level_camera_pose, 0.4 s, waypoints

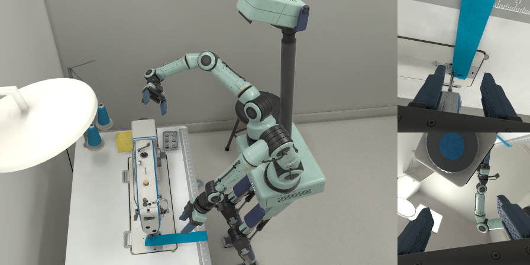R -176 1284 1467, 14 0 -99, 70 71 10, 94. L -32 1421 928, -50 87 -6, 13 0 -99, 53. Camera 1520, 1 70 71, 100 -2 0
R456821617514500401570571510094 L492855482450587494513500401053

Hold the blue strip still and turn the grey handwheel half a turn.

R456821617514500401570570510094 L492855482451587494513500401094
